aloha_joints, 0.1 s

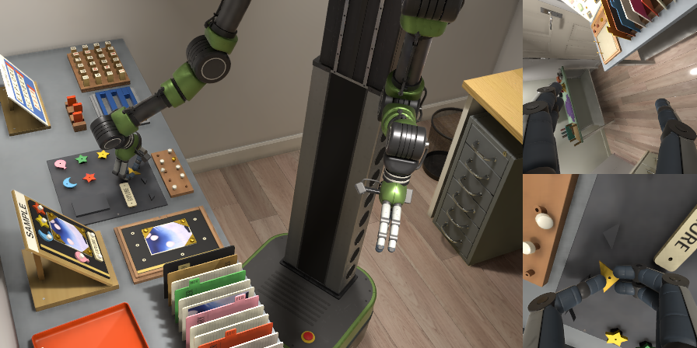R joints 32 16 46 -25 -100 -32, 355 -455 -6, -8 -1 -100, 99 7 -8, 8, tips 0 -13 129, 12 12 130, -12 13 130. L joints 26 -19 138 0 -110 -1, 404 373 321, 69 32 -65, -59 -28 -76, 126, tips 0 75 145, 12 -74 147, -12 -74 147. Torso joints 821. Base. Camera 1414 688 1434, -62 -40 -68, -60 80 8
[0.450, -0.323, 2.411, 0.006, -1.923, -0.012, 1.00, 0.000, 0.075, 0.145, 0.012, -0.074, 0.147, -0.012, -0.074, 0.147, 0.562, 0.286, 0.807, -0.434, -1.748, -0.558, 0.07, 0.000, -0.013, 0.129, 0.012, 0.012, 0.130, -0.012, 0.013, 0.130, 0.821, 0.000, 0.000, 0.000]

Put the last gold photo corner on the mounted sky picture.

[0.449, -0.323, 2.412, 0.006, -1.923, -0.012, 1.00, 0.000, 0.075, 0.145, 0.012, -0.074, 0.147, -0.012, -0.074, 0.147, 0.563, 0.274, 0.837, -0.436, -1.768, -0.568, 0.00, 0.000, -0.010, 0.127, 0.012, 0.011, 0.129, -0.012, 0.011, 0.129, 0.821, 0.000, 0.000, 0.000]
